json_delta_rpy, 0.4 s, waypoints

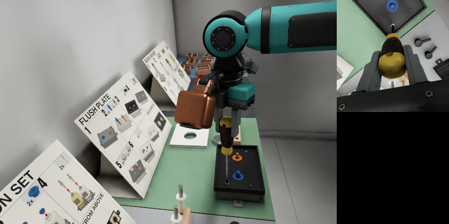R 590 -306 230, 0 0 -100, -66 75 0, 31. Camera 772 186 552, -8 -89 -45, -98 15 -10

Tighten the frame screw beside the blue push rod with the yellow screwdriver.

{"arm": {"position": {"x": -1.6, "y": 0.9, "z": -2.4}, "rotation": {"roll": 0.0, "pitch": -0.1, "yaw": -60.6}, "grip": 0.21}}
